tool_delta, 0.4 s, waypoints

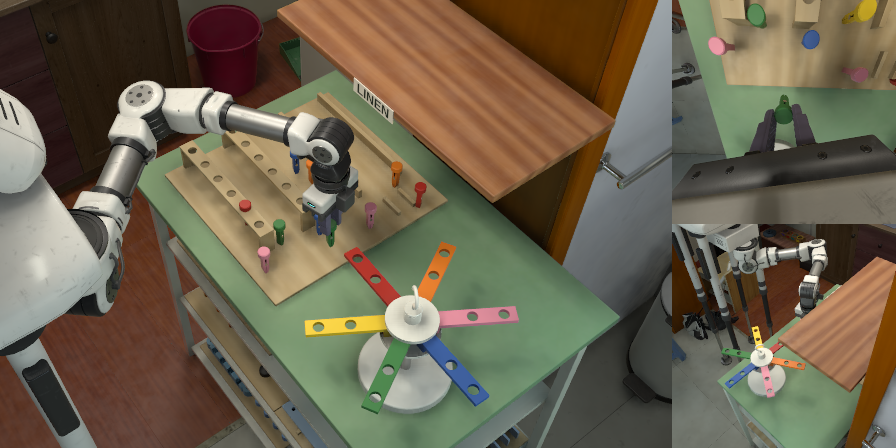R -1 1251 1028, 0 100 0, 61 0 79, 23. Camera 1411, 1 77 63, 100 -1 0

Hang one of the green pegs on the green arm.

R413394434500500500477
